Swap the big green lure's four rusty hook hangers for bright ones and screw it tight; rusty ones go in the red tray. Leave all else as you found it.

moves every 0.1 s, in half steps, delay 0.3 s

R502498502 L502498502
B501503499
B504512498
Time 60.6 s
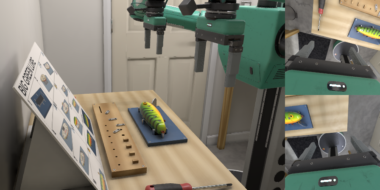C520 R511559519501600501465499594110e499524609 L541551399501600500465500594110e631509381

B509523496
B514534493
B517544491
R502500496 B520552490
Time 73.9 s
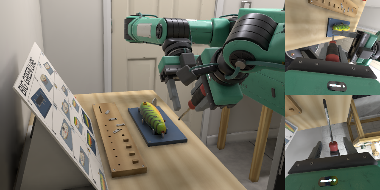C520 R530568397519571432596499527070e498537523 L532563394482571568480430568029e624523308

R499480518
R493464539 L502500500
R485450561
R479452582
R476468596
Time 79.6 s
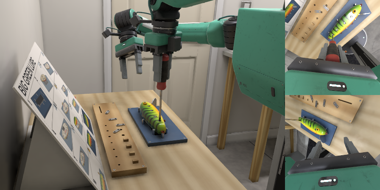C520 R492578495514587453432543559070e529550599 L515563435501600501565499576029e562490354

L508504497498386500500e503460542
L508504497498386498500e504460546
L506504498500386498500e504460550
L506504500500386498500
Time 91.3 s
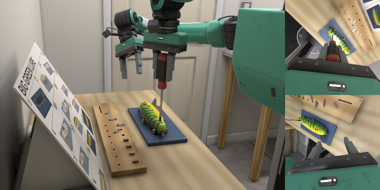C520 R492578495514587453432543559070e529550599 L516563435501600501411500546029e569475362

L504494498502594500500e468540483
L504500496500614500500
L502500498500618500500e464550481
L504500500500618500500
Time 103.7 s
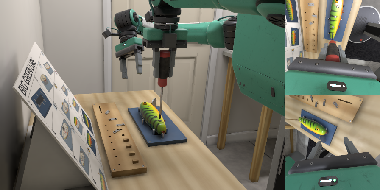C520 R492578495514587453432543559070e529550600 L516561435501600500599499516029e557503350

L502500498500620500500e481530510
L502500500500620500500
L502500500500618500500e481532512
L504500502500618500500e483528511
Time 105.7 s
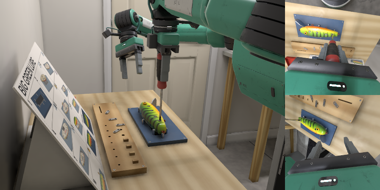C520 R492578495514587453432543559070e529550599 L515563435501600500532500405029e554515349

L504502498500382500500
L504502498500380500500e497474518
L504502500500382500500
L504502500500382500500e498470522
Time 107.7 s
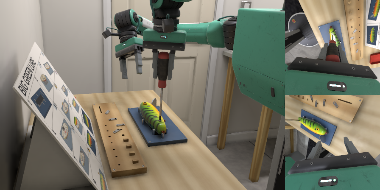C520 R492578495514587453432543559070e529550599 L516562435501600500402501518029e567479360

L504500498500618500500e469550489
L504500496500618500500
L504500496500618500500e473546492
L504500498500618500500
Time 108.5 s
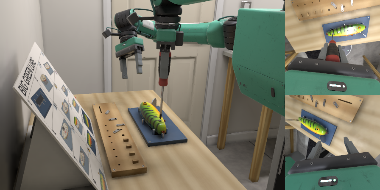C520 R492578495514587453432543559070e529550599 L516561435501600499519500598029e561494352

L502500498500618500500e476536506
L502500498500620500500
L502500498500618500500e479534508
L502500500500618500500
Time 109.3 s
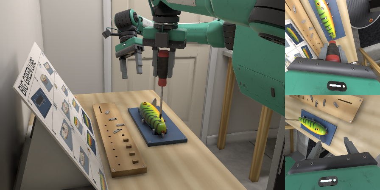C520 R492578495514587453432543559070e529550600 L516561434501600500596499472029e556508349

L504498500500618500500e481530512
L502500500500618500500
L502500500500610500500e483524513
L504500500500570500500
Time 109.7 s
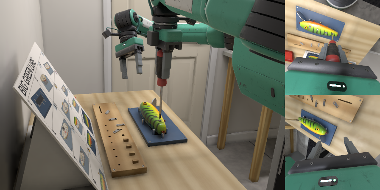C520 R492578495514587453432543559070e529550599 L515561435501600500528499404029e554514349

L504500500502526500500
hold
L504498498500500500500
hold
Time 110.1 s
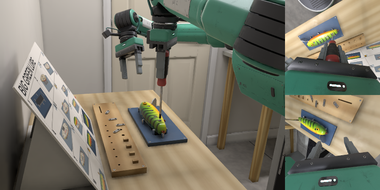C520 R492578495514587453432543559070e529550600 L515561435501600500466500406029e552519349

L502504500
L502508498
L502510498
L504508498500492500500
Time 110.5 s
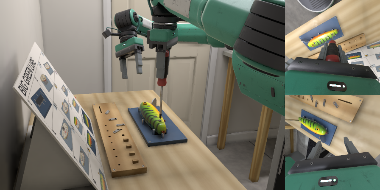C520 R492578495514587453432543559070e529550600 L515561435501600500464500407029e552519349

L504506498500454500500
L506502498500412500500e499484508
L506502498500392500500
L506502498500388500500
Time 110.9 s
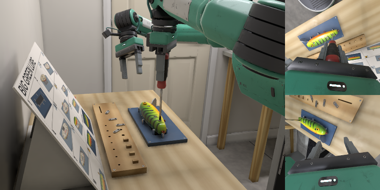C520 R492578495514587453432543559070e529550600 L515563435501600500471500404029e552520349

L504502498500388498500e497480512
L504502498500386498500
L504502498500386498500e497476514
L504502498500388500500
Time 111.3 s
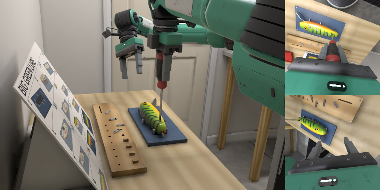C520 R492578495514587453432543559070e529550599 L515563435500600500548500412029e553516349

L504502500500388500500
L504502500500388500500e497476516
L504502500500388500500
L504502500500388500500e499474516
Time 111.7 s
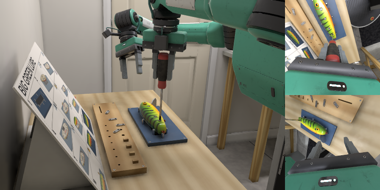C520 R492578495514587453432543559070e529550599 L516562435501600500597499478029e555510349

L504502500500388500500
L504502500500388500500e499472518
L504502500500390500500
L504502500500388500500e500472522
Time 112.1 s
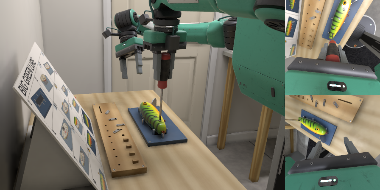C520 R492578495514587453432543559070e529550599 L516562435501600500581500558029e557504350

L504502498500388500500
L504502498500388500500e500470524
L502502498500388500500
L502502500500388500500e500466530
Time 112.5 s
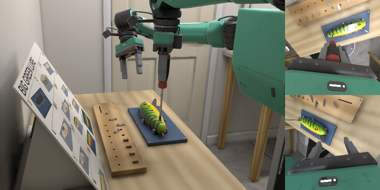C520 R492578495514587453432543559070e529550599 L516562435501600500521500598029e560497352

L502502500500388500500
L502500500500396500500
L504490498500436500500e498480524
L504482500500484500500e495488518
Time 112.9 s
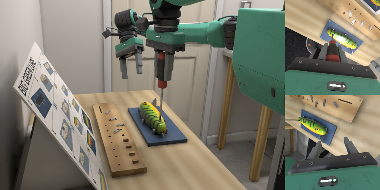C520 R492578495514587453432543559070e529550599 L516562435501600500433501574029e562489355

L504482500500544500500e485512507
L504490500500592500500e474536496
L502496500500614500500e469546494
L500496502500616500500
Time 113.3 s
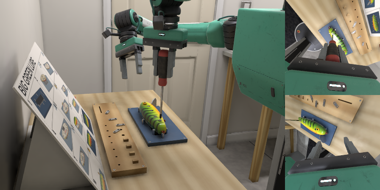C520 R492578495514587453432543559070e529550599 L516560435501600500412501548029e565483357

L500496504500616500500e470542500
L500496504500616500500
L500498506500616500500e470540504
L498500506500616500500
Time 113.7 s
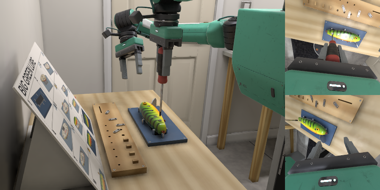C520 R492578495514587453432543559070e529550599 L516559436501600500477501597029e562491354

L499500508500616500500e471538510
L499500508500616500500e471536514
L497502508500616500500e471536514
L497504508500616500500e471536516
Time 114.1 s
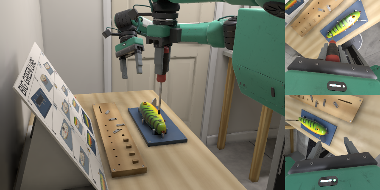C520 R492578495514587453432543559070e529550599 L515559437501600500560500580029e557499353

L497504508500616500500e473536516
L497504508500616500500e475536516
L497504508502616500500e475536518
L499504508502616500500e475536518
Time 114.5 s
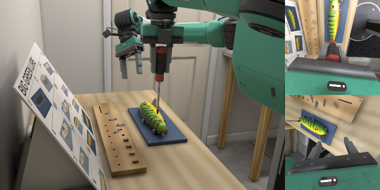C520 R492578495514587453432543559070e529550600 L514559440501600499600499505029e553506354

L501506508500616502500e477534518
L500508506500616502500e479530518
L500506504500616500500e481530516
L500506502500608500500
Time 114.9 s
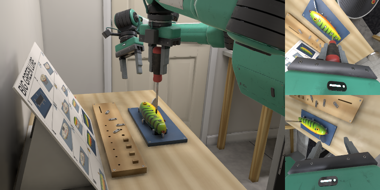C520 R492578495514587453432543559070e529550599 L512560442501600500568499427029e550512355

L502504502500568500500
hold
L504498500500504502500
hold
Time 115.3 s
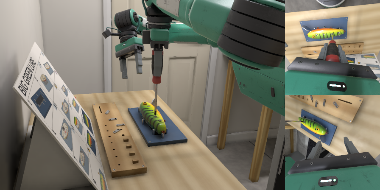C520 R492578495514587453432543559070e529550599 L512561443501600500501500400029e547518356

L504500498
L504504498
L504508498
L504510498
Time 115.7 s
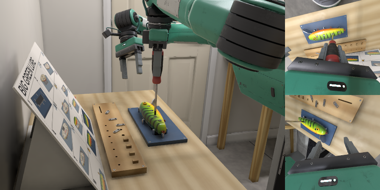C520 R492578495514587453432543559070e529550599 L512562443500600499490500401029e547519357

L504510498502492500500
L504506498500454500500e495494510
L504506498500412500500
L504504498500392500500e497484512
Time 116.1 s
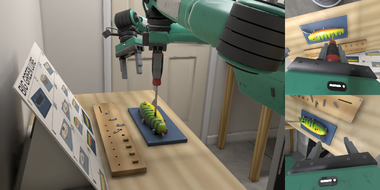C520 R492578495514587453432543559070e529550599 L512563443501600500491500400029e547520356

L504504498500388500500
L504504498500388500500e499478512
L504504498500388500500
L504504498500388500500
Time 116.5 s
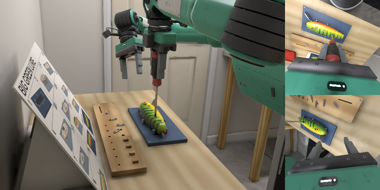C520 R492578495514587453432543559070e529550599 L512563443500600500543500410029e548517356

L504504498500390500500e497482514
L504504498500388500500
L504504498500386500500e499476516
L504504498500388500500
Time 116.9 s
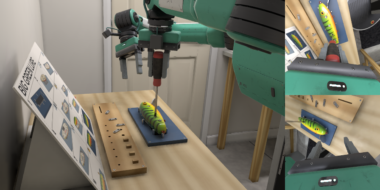C520 R492578495514587453432543559070e529550599 L513563443500600500598500481029e550512356

L504504498500388500500e499476518
L504504498500388500500
L504504500500388500500e500474520
L504504500500388500500
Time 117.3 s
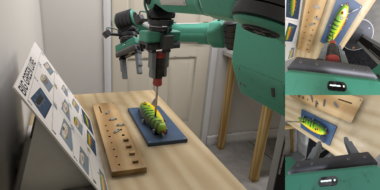C520 R492578495514587453432543559070e529550599 L513563443501600500586500552029e551506356

L504504498500388500500e500472522
L502504498500388500500
L502504498498388500500e500470528
L502504498498388500500
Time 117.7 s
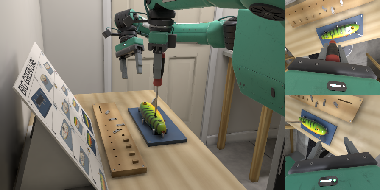C520 R492578495514587453432543559070e529550599 L513563443501600500509500600029e554499358

L504504498498388500500e502468530
L504504498500388500500
L504502498500396500500e503468532
L504494498498434498500
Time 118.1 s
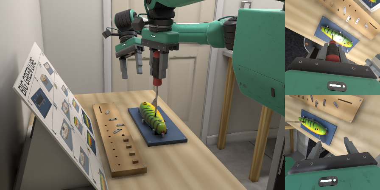C520 R492578495514587453432543559070e529550599 L513563443501600500440501580029e556492360

L504488500498484498500
L504488500498546500500
L504494498500594500500e474538496
L504498496500616500500
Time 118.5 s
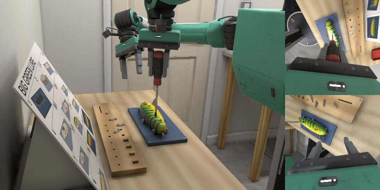C520 R492578495514587453432543559070e529550599 L513563443501600500402501522029e560485364

L504500496500618500500e473546494
L504500498500618500500
L504500498500618500500e476542498
L504500498500618500500
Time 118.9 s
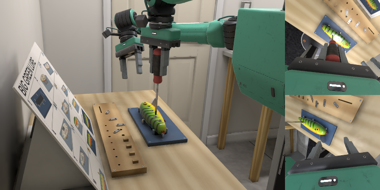C520 R492578495514587453432543559070e529550599 L513561443501600499430501572029e557490361

L504500498500618500500e476540502
L504500498500618500500
L502500496500620500500e478538506
L502500496500620500500
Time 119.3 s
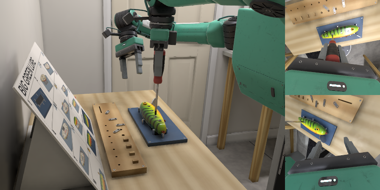C520 R492578495514587453432543559070e529550599 L513561443501600499523500597029e554498358

L502500498500618500500e481536508
L502500498500618500500
L502500500500618500500e481532512
L502500500500618500500
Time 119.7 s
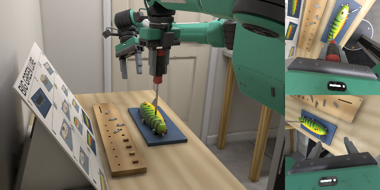C520 R492578495514587453432543559070e529550599 L513561442501600500585500553029e552506356

L500498500500618502500e483530511
L502500500500620500500
L502500500500620500500e483530513
L502500500500618500500
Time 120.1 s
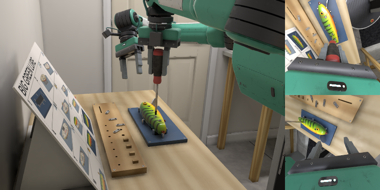C520 R492578495514587453432543559070e529550599 L512561443501600500591499458029e549512356

L502500500500618500500e485526513
L504500502500618500500
L504498500500610500500e487520513
L504500500502570500500
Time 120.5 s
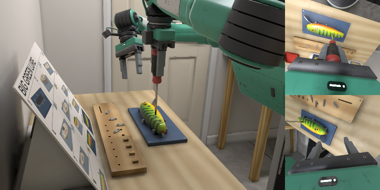C520 R492578495514587453432543559070e529550599 L512561443501600500524499403029e548518356

hold
L504500498500504500500
hold
hold
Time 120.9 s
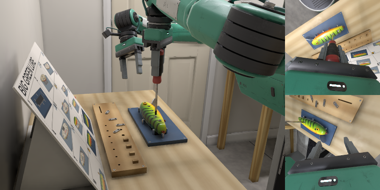C520 R492578495514587453432543559070e529550599 L512562443501600500461500408029e546522357

L502504500
L502508498
L502510498
L504508498500492502500
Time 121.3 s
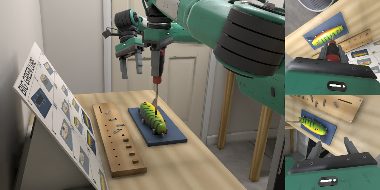C520 R492578495514587453432543559070e529550600 L512562443501600500460500408029e546522357

L506504498500452502500
L506502498500408500500e497488510
L504502498500386500500
L504502498500382498500e497482512
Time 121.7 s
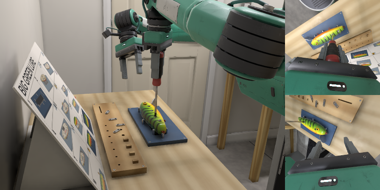C520 R492578495514587453432543559070e529550600 L512563443501600500463500407029e546523356

L504502498500380498500
L504502498500382500500e499480510
L504502498500382500500
L504502498500382500500e499478512
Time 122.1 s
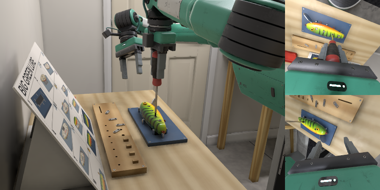C520 R492578495514587453432543559070e529550599 L512563443501600500538500408029e548519356

L504502498500382500500
L504502498500380500500e499478514
L504502498500380500500
L504502498500382500500e499476516
